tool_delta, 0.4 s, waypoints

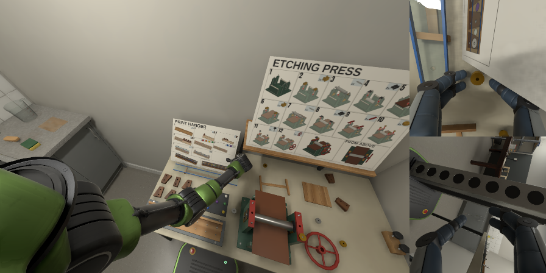R 299 952 -144, -92 31 -25, -20 -91 -37, 39, tips 0 -29 145, 12 28 146, -12 28 146. L 210 888 460, 1 100 4, 26 -4 96, 40, tips 0 29 145, 12 -28 146, -12 -28 146. Base. Camera 1776, 0 77 64, 100 0 0

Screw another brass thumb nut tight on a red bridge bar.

R500500500500500500501t500500500i500500500m500500500 L500500510506500500499t500500500i500499500m500500500 B500500500
